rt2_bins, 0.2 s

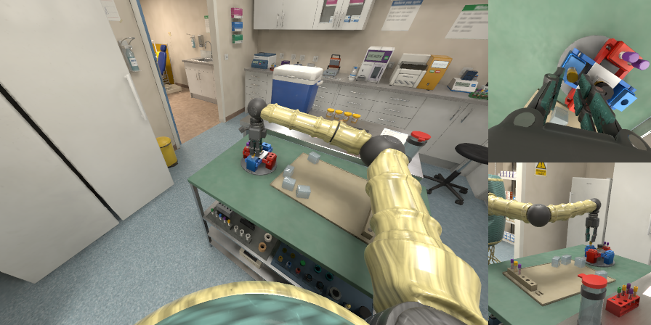R 811 -219 144, 0 -2 -100, 86 -51 1, 28. Base. Head -12 40. Camera 134 -18 650, 75 -15 -64, -20 -98 0

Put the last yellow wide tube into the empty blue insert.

0 127 126 135 128 128 128 191 128 128 128 128 128
